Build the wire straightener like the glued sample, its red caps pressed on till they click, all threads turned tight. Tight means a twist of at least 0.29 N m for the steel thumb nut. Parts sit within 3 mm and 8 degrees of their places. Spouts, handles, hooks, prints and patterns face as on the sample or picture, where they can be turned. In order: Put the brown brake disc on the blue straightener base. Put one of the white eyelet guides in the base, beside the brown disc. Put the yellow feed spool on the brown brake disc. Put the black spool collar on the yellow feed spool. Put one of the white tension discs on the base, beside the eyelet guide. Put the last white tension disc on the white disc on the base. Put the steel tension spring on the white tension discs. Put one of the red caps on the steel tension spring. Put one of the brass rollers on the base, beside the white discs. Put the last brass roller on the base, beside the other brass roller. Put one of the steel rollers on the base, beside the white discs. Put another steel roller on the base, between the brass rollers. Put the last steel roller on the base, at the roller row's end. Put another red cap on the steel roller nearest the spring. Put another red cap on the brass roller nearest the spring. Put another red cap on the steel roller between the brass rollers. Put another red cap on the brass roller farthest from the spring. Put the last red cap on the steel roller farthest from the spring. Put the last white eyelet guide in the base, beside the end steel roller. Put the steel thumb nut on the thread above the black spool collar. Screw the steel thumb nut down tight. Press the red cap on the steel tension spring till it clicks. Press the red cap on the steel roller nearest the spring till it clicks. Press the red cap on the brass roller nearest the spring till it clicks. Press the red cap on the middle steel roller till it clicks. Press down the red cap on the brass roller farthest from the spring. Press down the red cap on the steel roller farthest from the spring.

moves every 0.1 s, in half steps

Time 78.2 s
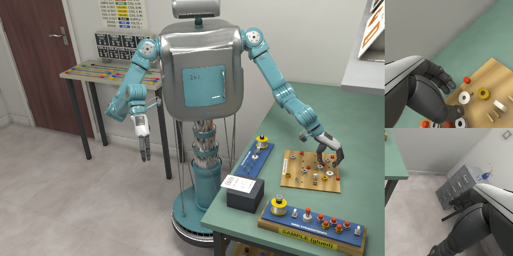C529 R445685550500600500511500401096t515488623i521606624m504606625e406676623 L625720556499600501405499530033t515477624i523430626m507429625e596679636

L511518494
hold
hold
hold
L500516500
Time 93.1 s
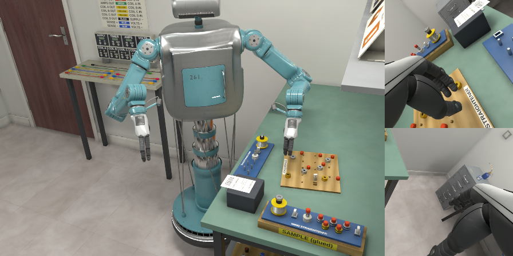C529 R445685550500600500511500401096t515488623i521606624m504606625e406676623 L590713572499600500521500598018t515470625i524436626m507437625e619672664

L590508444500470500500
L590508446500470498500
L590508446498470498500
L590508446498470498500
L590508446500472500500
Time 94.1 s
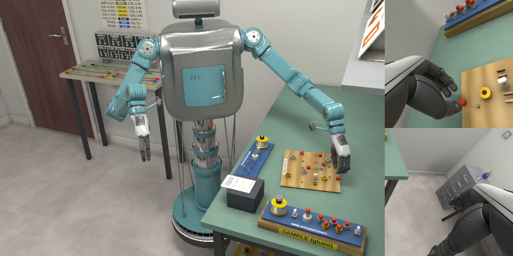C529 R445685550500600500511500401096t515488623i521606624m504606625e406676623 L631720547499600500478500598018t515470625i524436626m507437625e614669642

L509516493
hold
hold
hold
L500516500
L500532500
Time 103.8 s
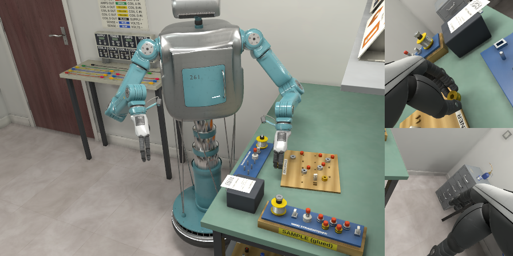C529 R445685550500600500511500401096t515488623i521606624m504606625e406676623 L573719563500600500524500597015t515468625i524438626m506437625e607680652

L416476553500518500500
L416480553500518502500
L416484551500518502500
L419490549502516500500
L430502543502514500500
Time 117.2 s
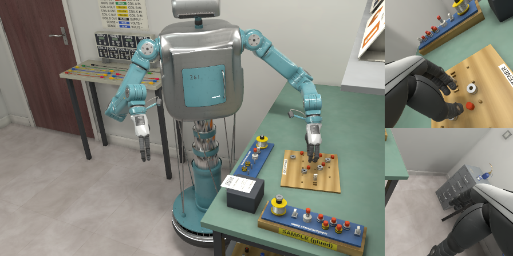C529 R445685550500600500511500401096t515488623i521606624m504606625e406676623 L612717566499600500499500600026t516473625i524432626m506432625e620671662

L557528497500482498500
L529526499500490500500
L510514500
hold
L500500500
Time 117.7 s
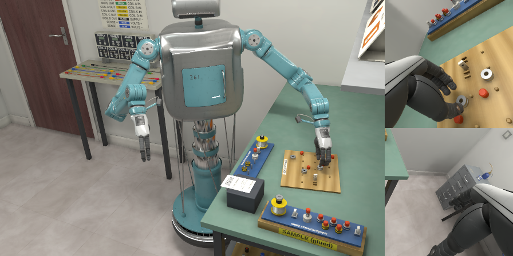C529 R445685550500600500511500401096t515488623i521606624m504606625e406676623 L620722566500600500490500600026t516473625i523432626m506432625e620672662

hold
L500502500
L500516500
L498530500
L498536500
L500532500
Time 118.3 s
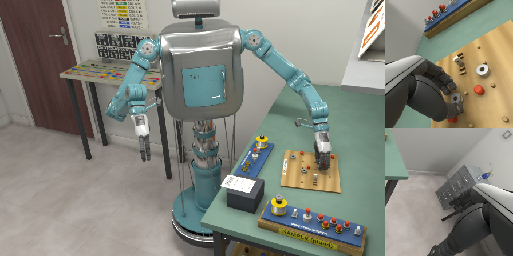C529 R445685550500600500511500401096t515488623i521606624m504606625e406676623 L620728566500600500490500600026t516473625i523432626m506432625e618673662

L500520500
hold
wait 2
Lt500494500i500507500m500505500
hold
Li500507499m500505500
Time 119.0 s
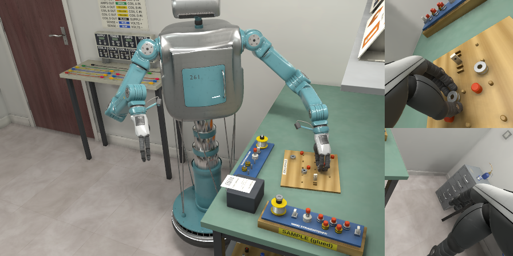C529 R445685550500600500511500401096t515488623i521606624m504606625e406676623 L620729566500600500490500600019t516470625i524437626m506436625e617674662

Lt499500500i500507499m500505500
Lt500496499i500503499m500501499
Lt501491498i499504499m500502499
Lt501487496m500502498
Lt501489497i499504499
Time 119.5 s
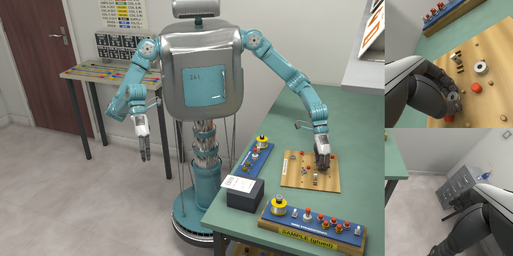C529 R445685550500600500511500401096t515488623i521606624m504606625e406676623 L620729566500600500490500600016t515469625i524439626m506437625e617674662

L500488500i499506498m500504498
L496466501i499507498m500505499
L477452506500498500500
L445450513500494500500
L420460519500490500500
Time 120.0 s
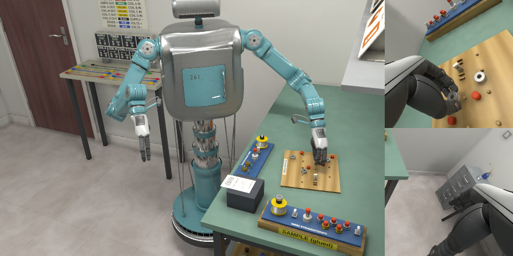C529 R445685550500600500511500401096t515488623i521606624m504606625e406676623 L614721567500600500488500599015t515468624i524439626m507437626e619673663

L405472523500488500500
L401484524500488500500
L399488524500488500500
L397490523500488500500
L397490523500488500500
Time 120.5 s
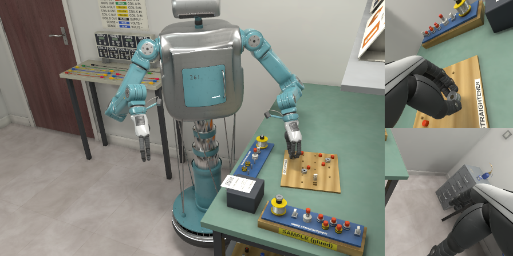C529 R445685550500600500511500401096t515488623i521606624m504606625e406676623 L588716573500600500477500597015t515468624i524439626m507437626e610682664

L399490524502488500500
L399488524502488500500t502490497
L401492524500490500500
L403500524500490500500
L417510521500492500500
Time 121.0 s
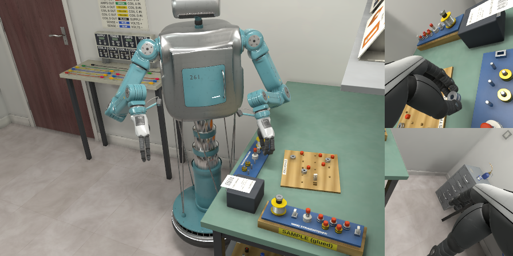C529 R445685550500600500511500401096t515488623i521606624m504606625e406676623 L562714579500600500467500594015t516468624i524439626m507437625e593691660

L443522513
L470524507502498500500
L489514502
L496504501
hold
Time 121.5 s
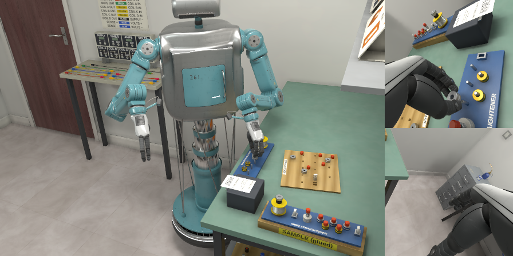C529 R445685550500600500511500401096t515488623i521606624m504606625e406676623 L554718581500600500465500594015t516468624i524439626m507437625e587693660

L500500500
L500502500
L500516500
L498530500
L500530500
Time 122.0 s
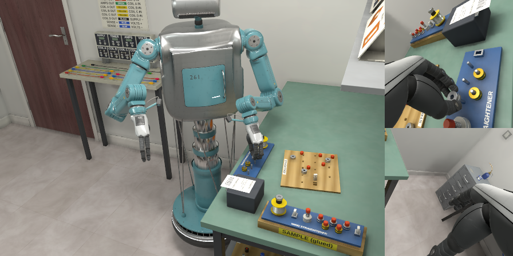C529 R445685550500600500511500401096t515488623i521606624m504606625e406676623 L554722581500600501465499594015t516468624i524439626m507437625e587694661

L500526500
L500528500t502491497m499505497
L500532500
L500520500
L500508502
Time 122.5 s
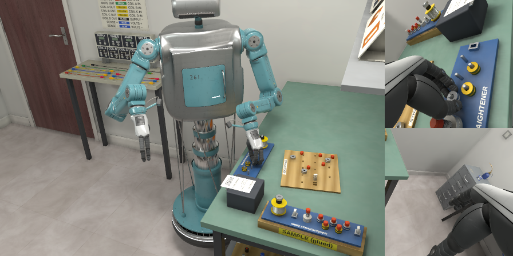C529 R445685550500600500511500401096t515488623i521606624m504606625e406676623 L554728581500600500465500594014t516468624i524439626m506438624e586694663

hold
hold
hold
L500500500t500495499i499503499m500502499
L500502500t500501500i500501500m500501500
Li500499500m500499500
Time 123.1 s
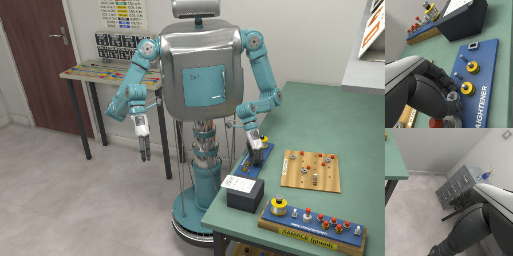C529 R445685550500600500511500401096t515488623i521606624m504606625e406676623 L554728581500600500465500594016t516469624i524438626m506437625e586694664

Lt500501500i500498500m500498500
Lt500502500i500497500m500497500
Li500497500m500497500
Lt500502500
L500486500t500502500i500497500
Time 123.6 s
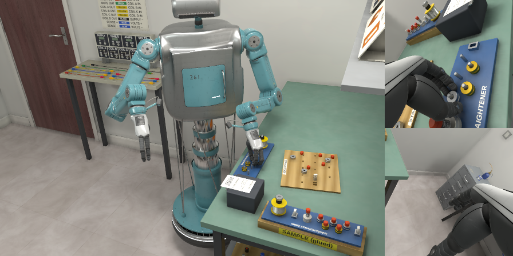C529 R445685550500600500511500401096t515488623i521606624m504606625e406676623 L554728581500600501465499594022t516472624i524435626m506434625e586694664

L502464500i500498500m500501500
L519448497i500497500m501500500
L547444496500498500500t500501500m500499500
L578454497500496500500t499501500i500499499
L596474496500494500500e563476513
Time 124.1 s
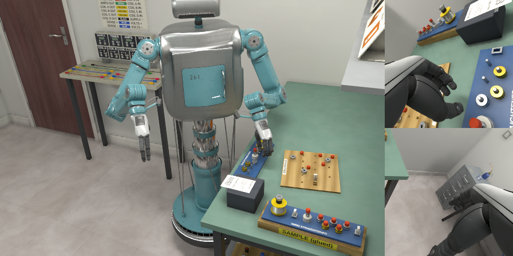C529 R445685550500600500511500401096t515488623i521606624m504606625e406676623 L565716581500600500463500593026t516473624i524432625m506433625e592692662

L604490495500494500500m500499501
L606498495500494500500
L606500495500494500500
L606502495
L608502496500494498500
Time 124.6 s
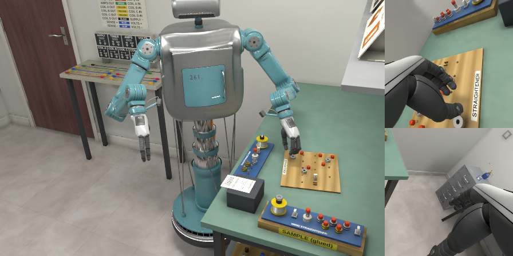C529 R445685550500600500511500401096t515488623i521606624m504606625e406676623 L593716580500600500459500591026t515473624i524432625m506432626e607684668

L606502495500494498500
L606500495498494500500
L606500495498494500500
L604506497500494500500
L602512497
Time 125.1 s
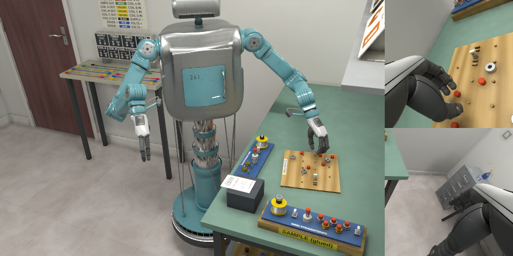C529 R445685550500600500511500401096t515488623i521606624m504606625e406676623 L621717579499600500454500589026t515473624i524432625m506432626e617677673

L584520496500496500500e522478502
L557528497
L531526499
L512514500
hold
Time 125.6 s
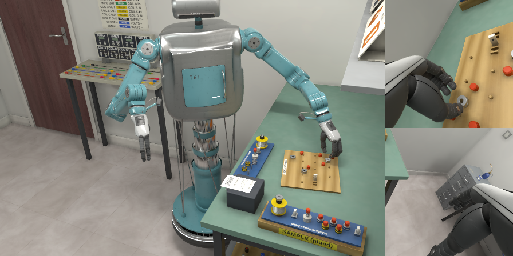C529 R445685550500600500511500401096t515488623i521606624m504606625e406676622 L632722578499600500453500588026t515473624i524432625m506432626e619674673

hold
hold
L498516500
L498532500
L500536500
L500530500
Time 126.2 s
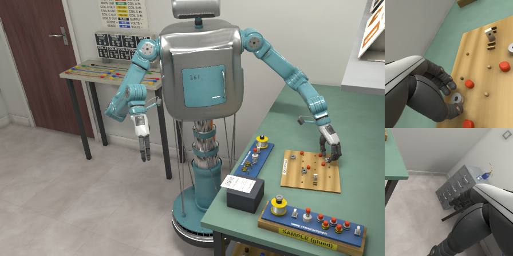C529 R445685550500600500511500401096t515488623i521606624m504606625e406676622 L632727578499600500453500588026t515473624i524432625m506432626e618676673

L500518500
hold
hold
hold
Lt500496500i500504500m500506499
hold
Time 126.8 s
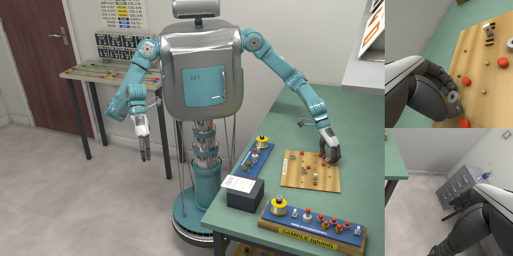C529 R445685550500600500511500401096t515488623i521606624m504606625e406676622 L632729578500600500453500588022t515472624i524434625m506435625e617676673

Lt500496500m500505500
Lt500496500i500504500m500504500
Lt500501500i500504500m500499500
Li500504500
Lt500498500i500499500m500501500
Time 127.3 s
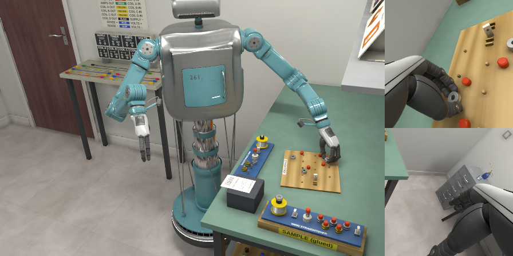C529 R445685550500600500511500401096t515488623i521606624m504606625e406676622 L632729578500600500453500588019t515471624i524439625m506437625e617676673

Lt500493498i499500499m500504499
Lt500492498
Lt500495499
L496490499t500495499i500503500
L490468500500502500500m500504499
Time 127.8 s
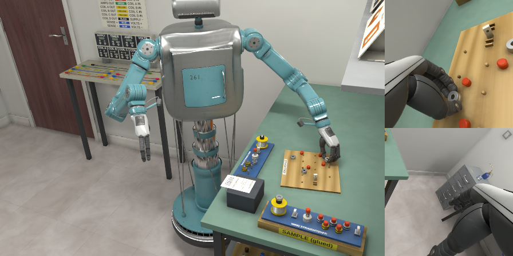C529 R445685550500600500511500401096t515488623i521606624m504606625e406676622 L631728578500600500453500588016t516469624i524437625m506438625e617676673

L470454499500508500500t500494499
L436456495500516500500
L408468493500522500500t500493498
L396478493500526500500
L394484492500530500500i499503499m500504498
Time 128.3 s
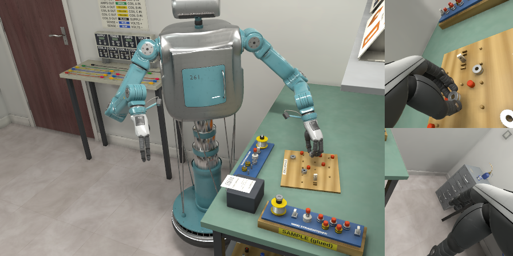C529 R445685550500600500511500401096t515488623i521606624m504606625e406676622 L611719577500600500469500595015t516468624i524438625m506438626e617676672

L394488492500532500500
L394490492500532500500t500493498m500505498
L394488492500532502500t500492498
L392490492500532502500
L394490492500534500500
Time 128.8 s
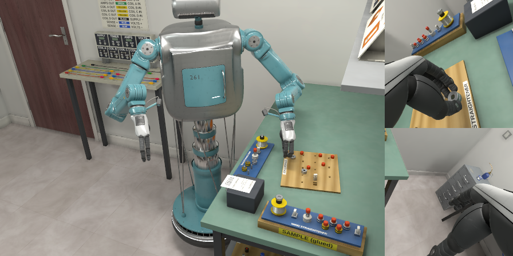C529 R445685550500600500511500401096t515488623i521606624m504606625e406676622 L583716575500600500498500600015t516468624i524438625m506438625e612680666

L394488492500532500500
L394488492502530502500
L394492492502530502500
L398498493500528500500
L414508494500520500500
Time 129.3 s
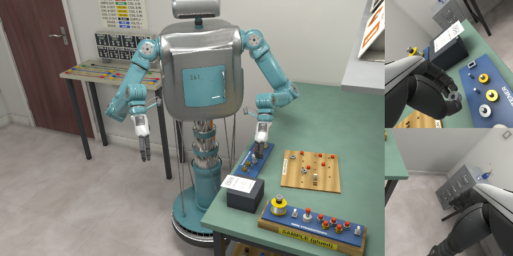C529 R445685550500600500511500401096t515488623i521606624m504606625e406676622 L556714573501600500524500597015t515468624i524438625m506439625e603685655

L440522496500514502500
L466524498
hold
L498502500500500500500
hold
hold
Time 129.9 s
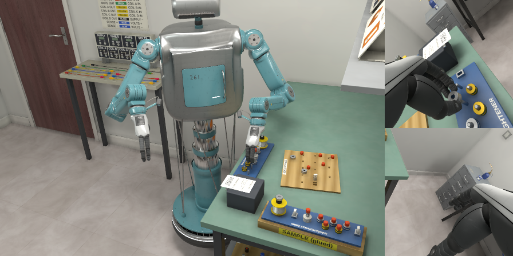C529 R445685550500600500511500401096t515488623i521606624m504606625e406676622 L549718572500600500529500596015t515468624i524438625m506439625e598687653

L502516498
L502530498
L500532498
L500526500
L500528500
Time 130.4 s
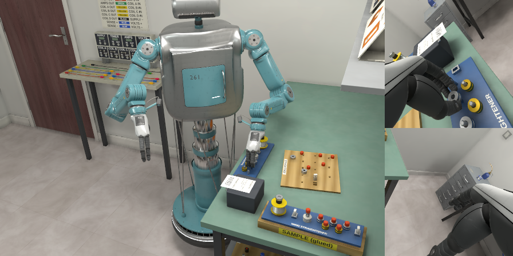C529 R445685550500600500511500401096t515488623i521606624m504606625e406676622 L549724572500600500529500596015t515468624i524438625m506439625e597688654

L500532500
L500522500
hold
hold
hold
L500500500t500496499i500502499m500502499
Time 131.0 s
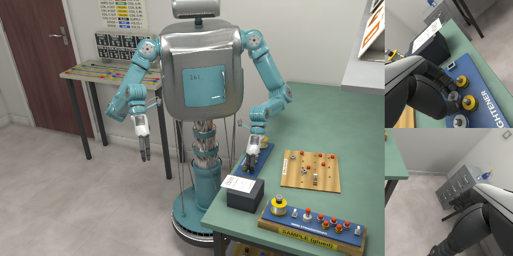C529 R445685550500600500511500401096t515488623i521606624m504606625e406676622 L550728572500600500529500596015t515468624i524438625m506439625e597688655

Lt499500500i500501500m500501500
L500502500t500501500i500499500m500499500
Lt500502500i500498500m500498500
Lt500502500i500497500m500497500
Lt500502500i500497500m500497500
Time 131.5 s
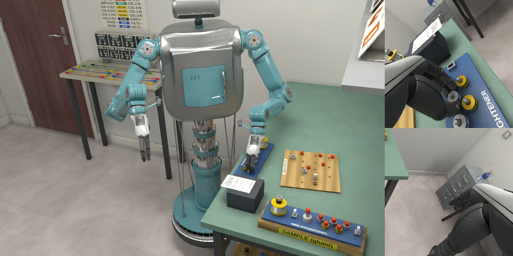C529 R445685550500600500511500401096t515488623i521606624m504606625e406676622 L550728572500600500529500596020t515471624i524436625m506436625e597688655

Lm500497500
L500486500t500502500i500498500m500497500
L502462500t500502500
L517446497500492500500
L542446491500478500500
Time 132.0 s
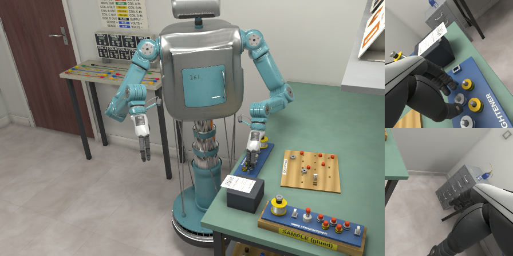C529 R445685550500600500511500401096t515488623i521606624m504606625e406676622 L551722572500600500527500596025t515473624i524433625m506433625e598687654

L561458486500466500500
L567476485500462500500
L567490487500462500500
L565498487500460498500
L563500486500460498500
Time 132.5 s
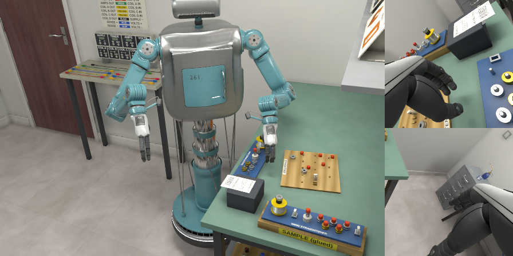C529 R445685550500600500511500401096t515488623i521606624m504606625e406676622 L568716568500600500494500600026t515474624i524433625m506433625e600687655

L561500486500462500500
L561502488500462500500
L561502488500462500500
L563502488500462498500e499496492
L565502487500462498500e500494488
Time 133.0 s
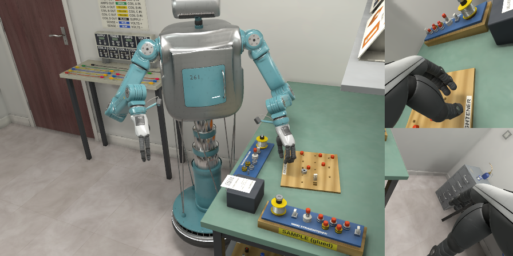C529 R445685550500600500511500401096t515488623i521606624m504606625e406676623 L584716565499600500460500592026t515474624i524433625m506433625e599687654

L567504485500460498500e498496486
L569510485500460500500
L563518486500466500500
L550528490500476500500
L531528495498486498500
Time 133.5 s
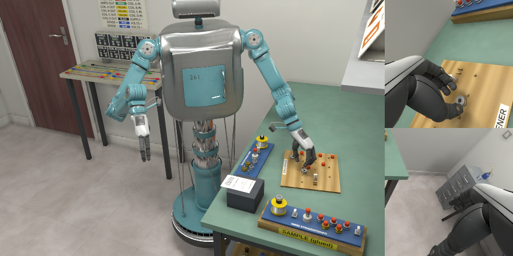C529 R445685550500600500511500401096t515488623i521606624m504606625e406676623 L600720562499600501434499575026t515474624i524433625m506433625e598686651

L512516498498494498500
hold
L500500500500500500500
hold
L500502500
L500516500
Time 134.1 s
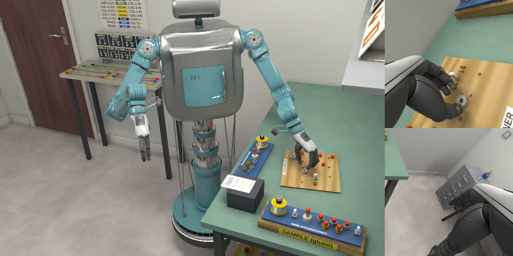C529 R445685550500600500511500401096t515488623i521606624m504606625e406676623 L602722561500600500432500573026t515474624i524433625m506433625e598686651

L498530500
L498536500
L500530498
L500518500
hold
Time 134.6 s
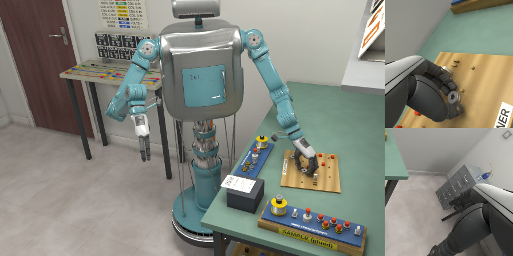C529 R445685550500600500511500401096t515488623i521606624m504606625e406676623 L602729561500600500432500573026t515474624i524433625m506433625e596687652

hold
L500500500
hold
Lt500495500i500505500m500505500
hold
Lt500495500i500505500m500505500
Lt500496500i500505500m500506500
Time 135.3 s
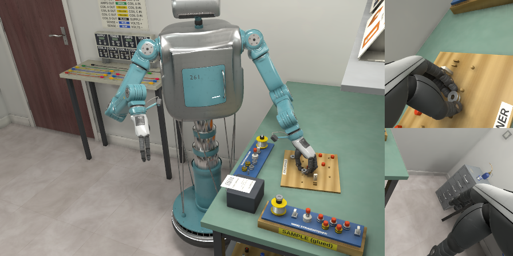C529 R445685550500600500511500401096t515488623i521606624m504606625e406676623 L602729561500600500432500573017t515470625i524437625m506437626e596687652

Lt500500499i500501500m500501500
Lt501496499i499501500m500502499
Lt501491498i499502499m500503498
Lt501490498i499503499
L496488499500502500500t501490497i499505498m500505498
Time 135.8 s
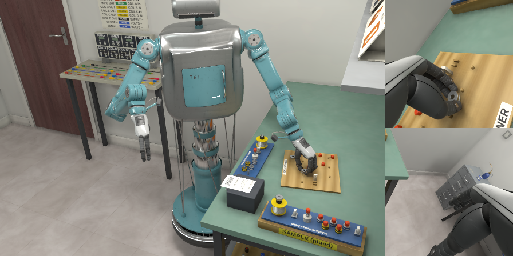C529 R445685550500600500511500401096t515488623i521606624m504606625e406676623 L602729561500600500432500573016t515469624i524438626m506438626e596687652

L490468500500506500500
L476458500500516500500t500491498
L459464501500530500500
L449474502500538500500
L449482502500540500500
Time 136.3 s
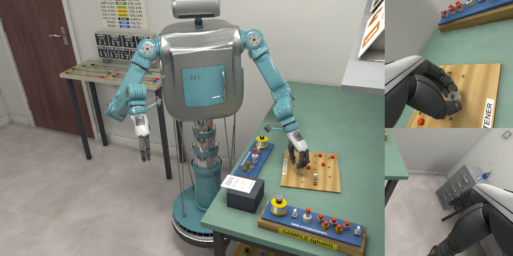C529 R445685550500600500511500401096t515488623i521606624m504606625e406676623 L593721561500600500450500586015t515469625i523438625m507438625e598686653

L449486502500540500500
L451490502500540500500
L453492502500540500500
L455492501502538502500
L455492501502538502500
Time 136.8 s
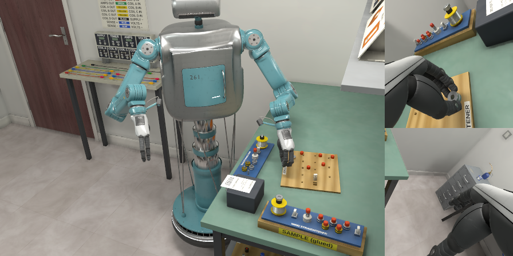C529 R445685550500600500511500401096t515488623i521606624m504606625e406676623 L580718562500600500483500599015t515469625i523438625m507438625e601685653

L455492501500540500500
L455492501500540500500
L455492503500540502500
L457492501500538502500
L457492501500538500500
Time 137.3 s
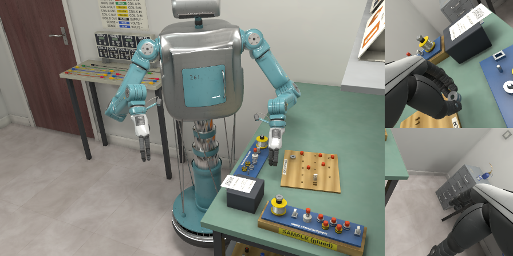C529 R445685550500600500511500401096t515488623i521606624m504606625e406676623 L568716562500600500519500598015t515469625i523438625m507438625e603683651

L455492501500540500500
L453492502500540500500
L453494502500540502500
L451494502500538502500
L447496501500538500500
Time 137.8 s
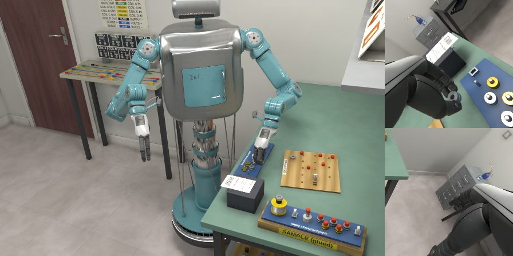C529 R445685550500600500511500401096t515488623i521606624m504606625e406676623 L556715563500600500553500585015t515469625i523438625m507438625e603680645

L445498501500540500500
L449506502500536500500
L455520503500530500500
L469522501500520500500
L486510500
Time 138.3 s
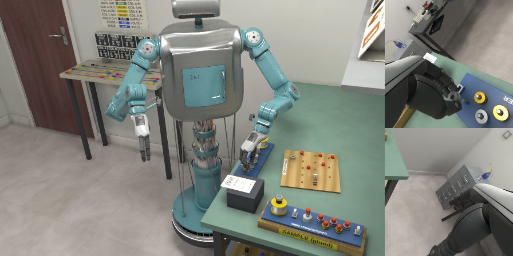C529 R445685550500600500511500401096t515488623i521606624m504606625e406676623 L545718563500600500573500569015t515469625i523438625m507438625e599680639

hold
hold
hold
L500516500
L500532500
L500532500
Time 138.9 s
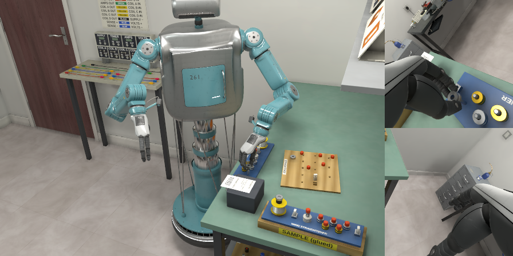C529 R445685550500600500511500401096t515488623i521606624m504606625e406676623 L545721563500600500573500568015t515469625i523438625m507438625e598680640

L500526500
L500528500
L500530502
L500520500
L500508500
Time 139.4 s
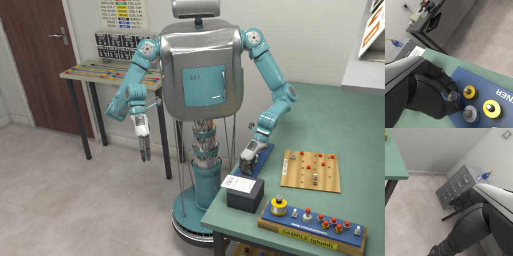C529 R445685550500600500511500401096t515488623i521606624m504606625e406676623 L545728563500600500573500569015t515468625i523438625m507438625e597682641

hold
hold
L500500500t501495499i500502500m500503499
L500502500t501500500i500501500m500501500
Lt500501500i500499500m500499500
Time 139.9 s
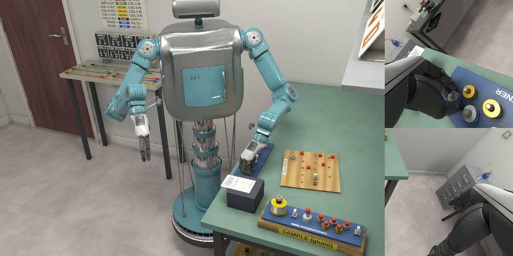C529 R445685550500600500511500401096t515488623i521606624m504606625e406676623 L545728563500600500573500569017t515470625i524438626m507438626e597682641

Lt500502500i500498500m500498500
Lt499502500i500497500m500497500
Lt500503500i500497500m500496500
Lm500495501
Li500499500m500495501
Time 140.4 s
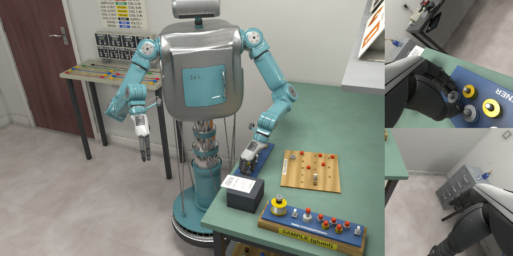C529 R445685550500600500511500401096t515488623i521606624m504606625e406676623 L545728563500600500573500569023t515473625i524434625m506436625e597682641

L500488500t500498500i500503500m500498501
L500466500
L518448499500494500500m500501500
L550442502502484500500m500502500
L580454507502474500500t500499500
